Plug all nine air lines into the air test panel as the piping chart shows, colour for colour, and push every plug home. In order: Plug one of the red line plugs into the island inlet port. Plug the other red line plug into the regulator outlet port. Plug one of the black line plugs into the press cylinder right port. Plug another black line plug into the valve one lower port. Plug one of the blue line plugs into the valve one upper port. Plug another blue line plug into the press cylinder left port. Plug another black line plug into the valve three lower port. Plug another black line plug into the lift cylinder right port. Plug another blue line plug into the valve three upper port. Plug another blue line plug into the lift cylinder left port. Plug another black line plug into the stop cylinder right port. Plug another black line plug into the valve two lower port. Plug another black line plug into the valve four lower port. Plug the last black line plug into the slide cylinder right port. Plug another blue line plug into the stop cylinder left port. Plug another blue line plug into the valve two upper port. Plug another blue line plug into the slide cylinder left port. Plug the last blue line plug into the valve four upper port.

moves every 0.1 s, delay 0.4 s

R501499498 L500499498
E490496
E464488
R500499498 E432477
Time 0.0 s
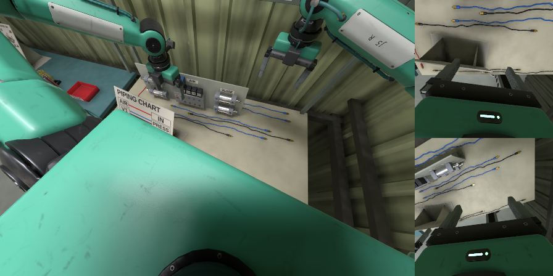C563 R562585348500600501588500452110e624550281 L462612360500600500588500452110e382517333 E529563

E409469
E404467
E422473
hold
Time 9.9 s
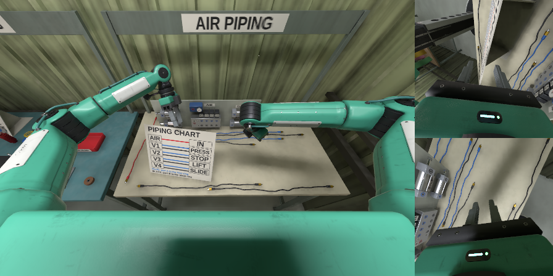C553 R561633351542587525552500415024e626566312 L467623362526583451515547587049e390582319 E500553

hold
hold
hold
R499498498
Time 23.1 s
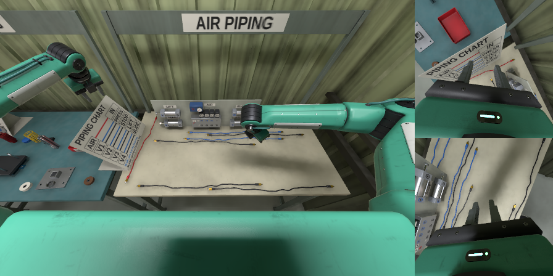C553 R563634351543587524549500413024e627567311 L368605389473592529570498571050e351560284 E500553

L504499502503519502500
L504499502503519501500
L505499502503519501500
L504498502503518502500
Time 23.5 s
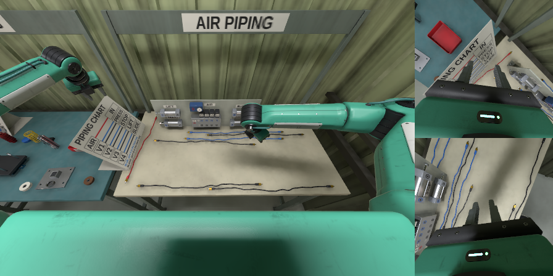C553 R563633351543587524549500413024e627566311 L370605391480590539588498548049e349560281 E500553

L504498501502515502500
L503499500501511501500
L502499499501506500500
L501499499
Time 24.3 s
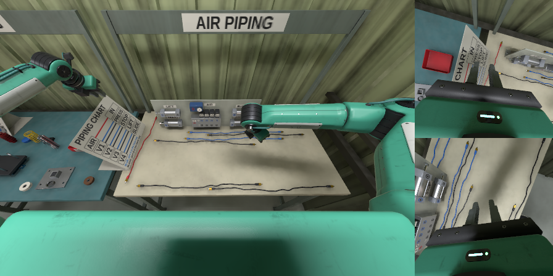C553 R563633351544587524549500413024e627566311 L372605393496587550600500508024e347561276 E500553

L502498499
L503498499
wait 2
L501498498
hold
R501502499 L501500498
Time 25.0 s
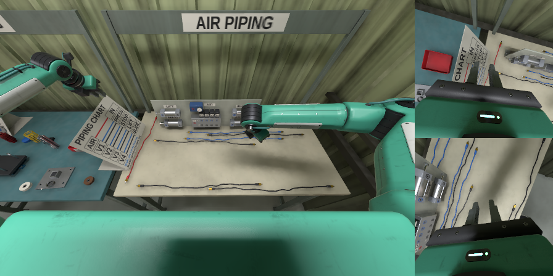C553 R563633351544587524549500413024e627566311 L372605393496587550600500508024e347561276 E500553

R501507499e499508501 L501506499e502506503
R501515499e499516501 L501515499e501515503
R501522499e499523501 L501522499e501523503
R501526499e499526501 L501526499e501526503
R501529499e498527501 L501527499e501526503
R501526498e499526501 L501525499e501525503
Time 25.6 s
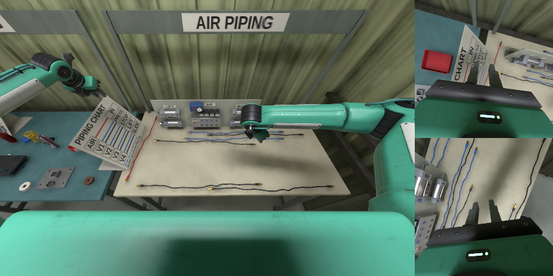C553 R563634351543587524549500413024e627567312 L372605393496587550600500508024e347561276 E500553

R501522498e499524500 L501521498e501524503
R501519499e499521501 L501518498e501521503
R501515499e500518501 L501514499e501519503
Re500511501 L501506499e503512504
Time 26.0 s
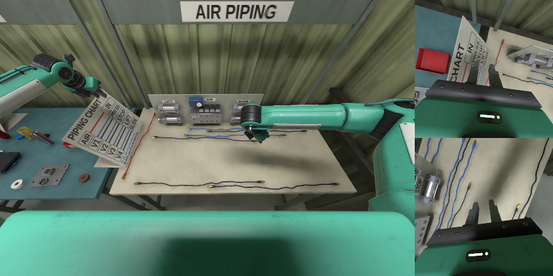C553 R563635351544587524549500413024e627567311 L372607393496587550600500508024e347561276 E500553

R501500499
hold
hold
hold
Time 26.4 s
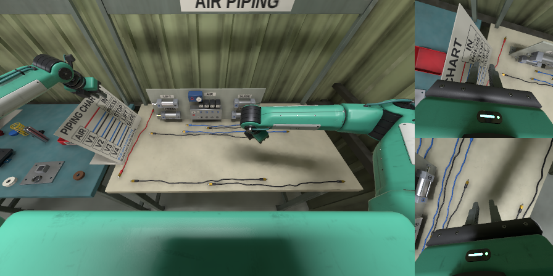C553 R563635351544587524549500413024e627567312 L372606393496587550600500508024e347560276 E500553

hold
B505494500
B514483500
B524471500
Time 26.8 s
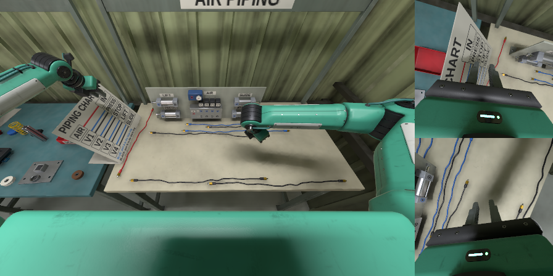C553 R563634351543587524549500413024e627567312 L372605393496587550600500508024e347560276 E500553

B531463500
B534459500
B532460500
B527467500
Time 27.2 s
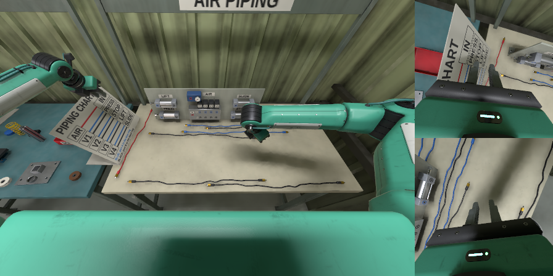C553 R564633352544586525549500413024e628567312 L373606394497587550600499508024e348561277 E500553

L496498494 B518477500
B508490500
hold
hold
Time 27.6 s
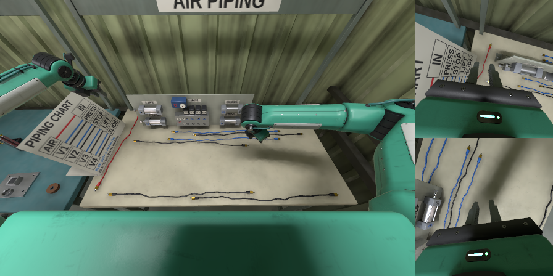C554 R563635350543587524549500413024e624567308 L372605393496587549600500508024e344560274 E500553

hold
hold
hold
hold
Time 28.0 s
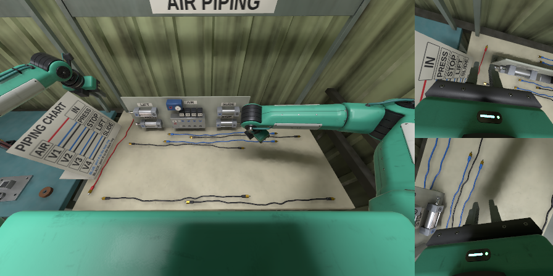C553 R563634350543587524549500413024e627567311 L372605393496587550600500508024e347560276 E500553

hold
hold
hold
L501505503500502499500
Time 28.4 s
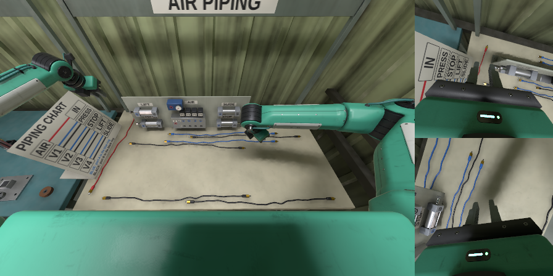C553 R563634351543587524549500413024e627567311 L372606393496587550600500508024e347561276 E500553

L502512508500504499500
L502522514500508498500
L502529518500511497500
L501534521500512496500
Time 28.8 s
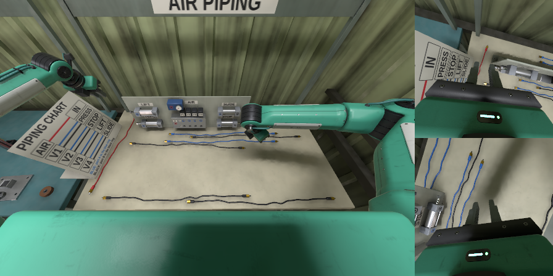C553 R563634351544587524549500413024e627567312 L372606393497587550600499508024e347561276 E500553

L501536523500512496500
L501537523500512496500
L501537523501510497500
L501537523501506498500e523519529
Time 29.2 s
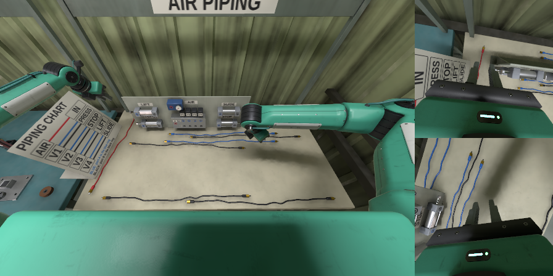C553 R563634351543587524549500413024e627567311 L372617400506587549600496495024e349564281 E500553

L502537522501503499500e525518529
L503538520
L505539519
L506536516
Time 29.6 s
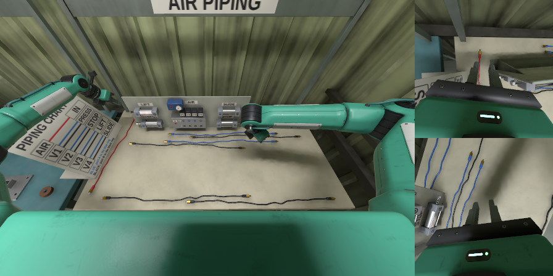C553 R563634351543587524549500413024e627567311 L372634410519586547597490479024e356572290 E500553

L506531513
L504521508
L503511504
L502504501
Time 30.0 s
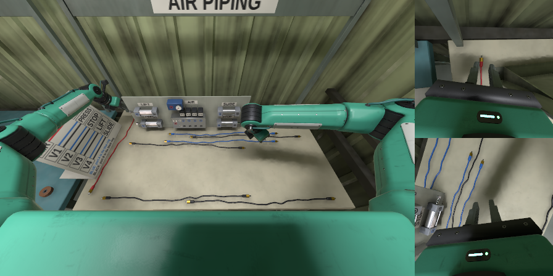C553 R563634351544587524549500413024e627567311 L374650420521586547597489477024e367580301 E500553

hold
hold
hold
hold
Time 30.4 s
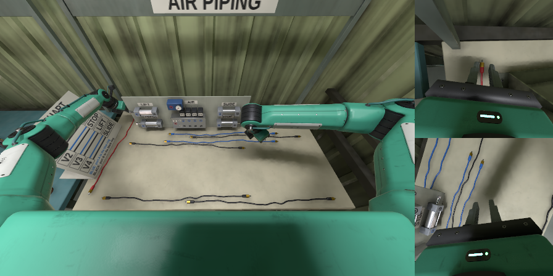C553 R563634350543587524549500413024e627567311 L375659423521586547597489477024e376586307 E500553

hold
L502497499
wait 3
L501506498500497500500
L501514497500494500500
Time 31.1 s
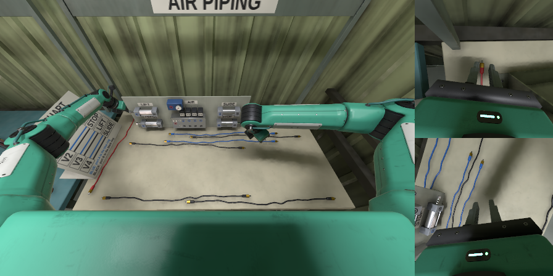C553 R563634351543587524549500413024e627567311 L375659423520586547597490477024e376586308 E500553

L501522496500493500500
L501523496500493500500
L501519496500495500500
L500512498
L501506498
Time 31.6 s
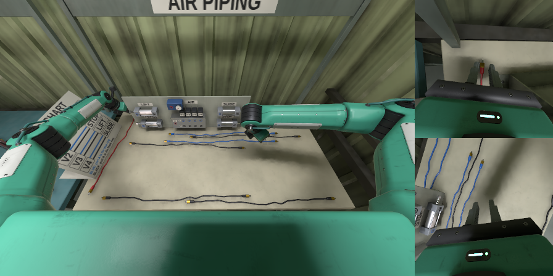C553 R563634351543587524549500413024e627567311 L375662423518586548598490481024e377588308 E500553

hold
hold
hold
L501498499500500500476
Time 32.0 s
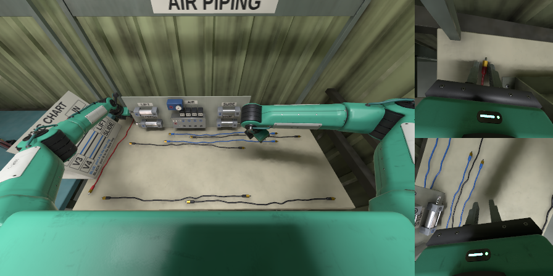C553 R563634351543587524549500413024e627567311 L375671423515586549599489488024e379592308 E500553

hold
hold
hold
L501497498
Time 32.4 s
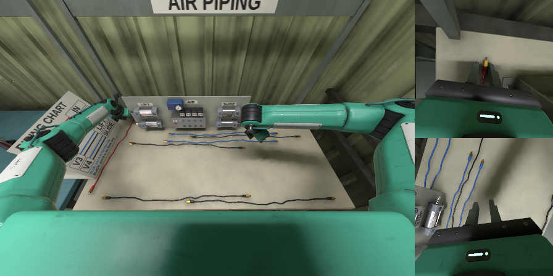C553 R563634351543587524549500413024e627567311 L375672422515586549599489488023e380592308 E500553

L501493498
L500486497e496491501
L500476495
L501468494
L501473495
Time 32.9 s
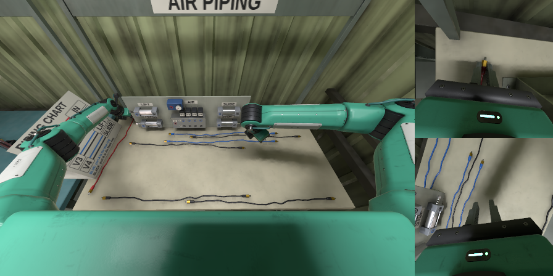C553 R563634351543587524549500413024e627567311 L375671423515586549599489488012e380592308 E500553

L501484496
L501493498
hold
hold
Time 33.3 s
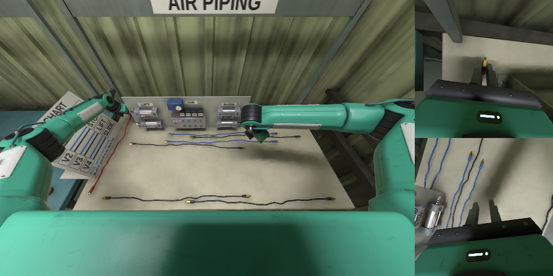C553 R563634351543587524549500413024e627567311 L375662421515586549599490488012e374587305 E500553

hold
L500491495
L498481491
L496468485
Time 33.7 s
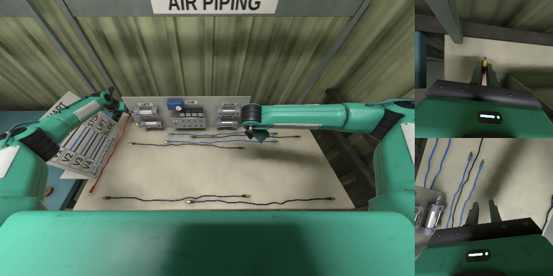C553 R563634351543587524549500413024e627567311 L375659421515586549599489488012e372585304 E500553

L495458479e476478482
L495454472e473476476
L497457466e473478471
L498461459e473480466
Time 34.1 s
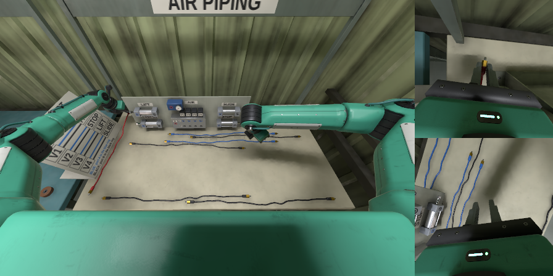C553 R563634350543587524549500413024e627567311 L374654419515586549599490488012e369583302 E500553

L500463455e474480460
L503466453
L506470453499500500500
L513475454499500501500
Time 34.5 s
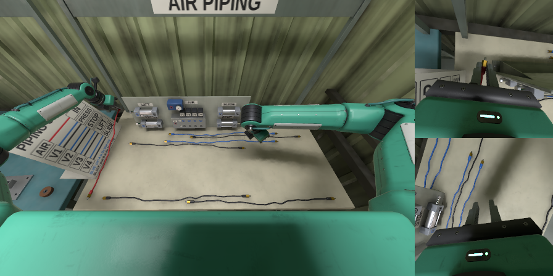C553 R563634351543587524549500413024e627567311 L372636407515586549599490489012e356573290 E500553

L522480455499499501500
L532487458500498502500
L539493463500498502500
L545501472
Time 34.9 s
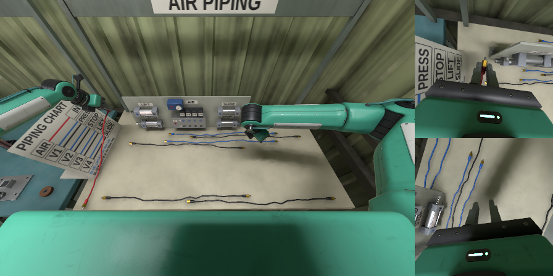C553 R563634351544587524549500413024e627567312 L373623388514586549599490489012e346565272 E500553

L549507481499498502500
L553511486500498502500
L555513488500498502500e509508528
L554514489500498502500e512509533
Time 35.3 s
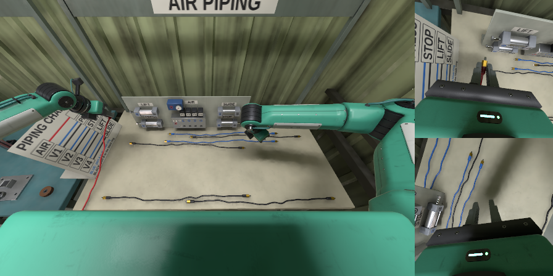C553 R563634351544587524549500413024e627567312 L387619371510586550599493492012e341562260 E500553

L554513490500498502500e515512537
L553516494500498502500e519515541
L551519500500498502500
L548523506500498502500
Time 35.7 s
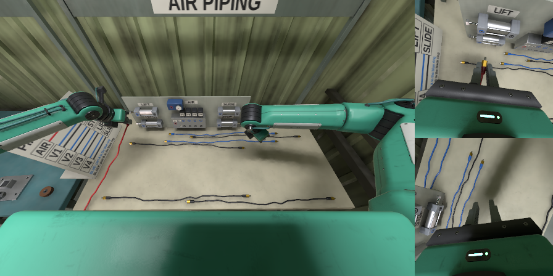C553 R563634351544587524549500413024e627567312 L409624365506587550600496495012e344565267 E500553

L547526510
L545527512500499501500
L540526514
L532526515e530518527
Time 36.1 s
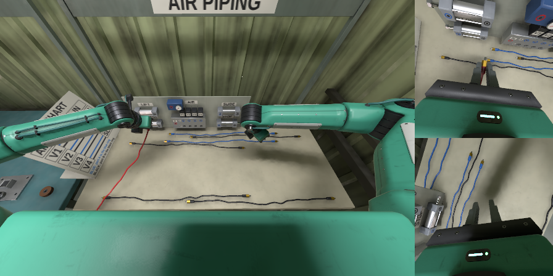C553 R563634351543587524549500413024e627567312 L434633365501587550600499498012e355573288 E500553

L522524516e524513520
L511521516
L505517514
L502510509
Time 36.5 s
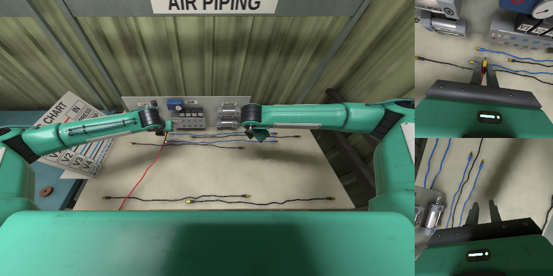C553 R563634351543587524549500413024e627567311 L449644370500587550600500499012e366581300 E500553

L500505504
hold
hold
L500499499
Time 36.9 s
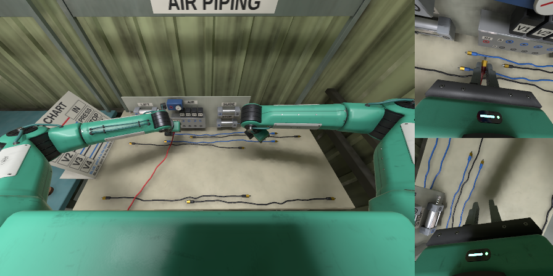C553 R563634351543587524549500413024e627567311 L454653377500587550600500499012e373586306 E500553

hold
hold
hold
hold
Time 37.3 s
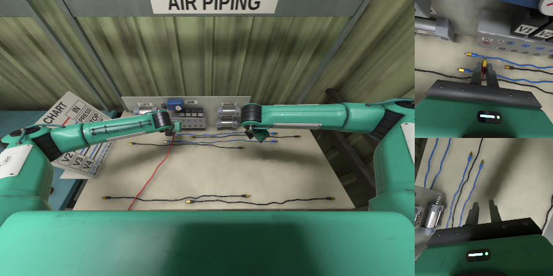C553 R563634351543587524549500413024e627567311 L454654378500587550600500499012e374587306 E500553

L499500499
hold
hold
hold
L500498503
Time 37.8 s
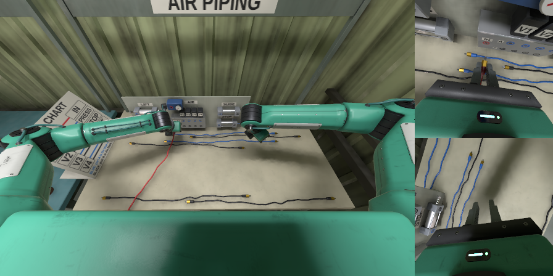C553 R563634351543587524549500413024e627567311 L454654378500587550600500499012e374587306 E500553

L499498508
L499497513
L499497516
L499498515
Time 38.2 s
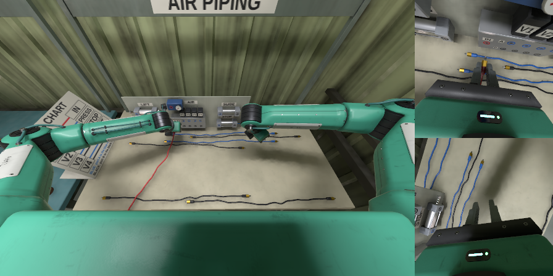C553 R563634351543587524549500413024e627567311 L454654378500587550600500499012e374587306 E500553

L500498513
L500498512
L500498511e507497507
L500498510
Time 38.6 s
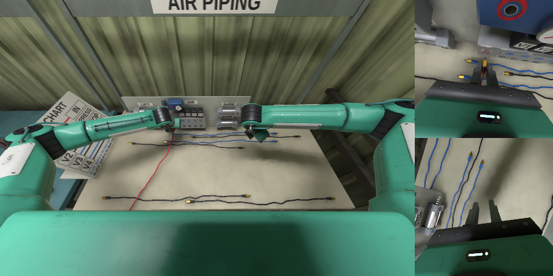C553 R563634351543587524549500413024e627567311 L453654384500587550600500499012e376587308 E500553

L500499510
hold
hold
L499498501
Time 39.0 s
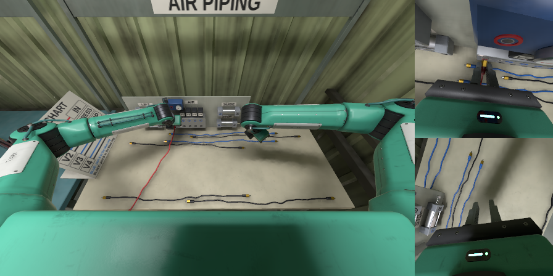C553 R563634351543587525549500413024e627567312 L453654389500587549600500499012e378586311 E500553

L499498497
L500498496
hold
hold
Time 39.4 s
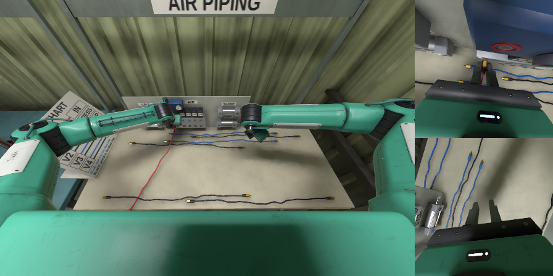C553 R563634351543587524549500413024e627567312 L453654389500588548600500499012e378586311 E500553

L500498497500500500514
L500498497500500500511
hold
hold
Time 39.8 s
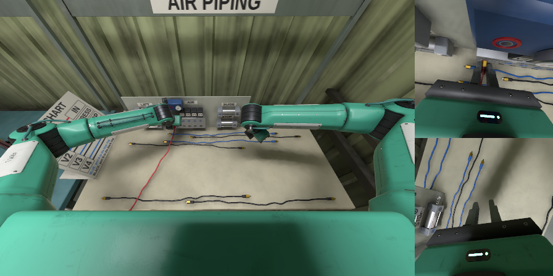C553 R563634350543587524549500413024e627567311 L453653388500587550600500499012e378586309 E500553

L500497498
L500492495
L499485488500501500500
L499480481500503500500
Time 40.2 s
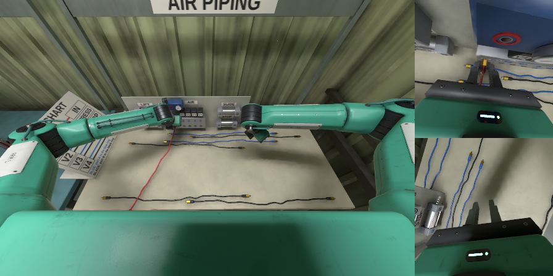C553 R563634351543587524549500413024e627567311 L453653388500587550600500499023e377586310 E500553

L498481477500506500500
L497485475500511500500
L497490476500516500500e481489485
L498493478500518500500e482488485
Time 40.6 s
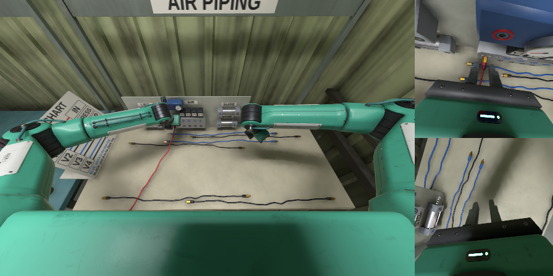C553 R563634351543587524549500413024e627567311 L453649384501587550600500498023e376585308 E500553

L498495479500519500500e482489484
L497496479500519500500
L495496479500520500500
L494497480500520499500
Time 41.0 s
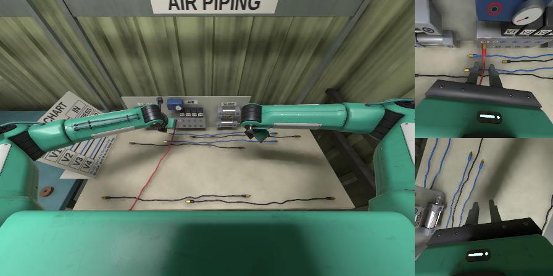C553 R563634351543587524549500413024e627567311 L452643375510587549598500480023e368580303 E500553

L492498480500520500500
L492498479500519500500
L492498479500519500500
L492498479500520500500
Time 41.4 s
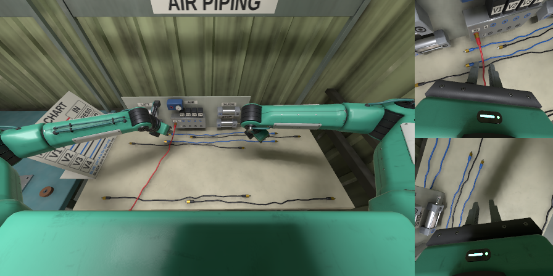C553 R563634351543587524549500413024e627567311 L450642366523587544588501452023e360576295 E500553

L492498479500520500500
L492498479500519500500
L492498479500519500500
L492498479500520500500
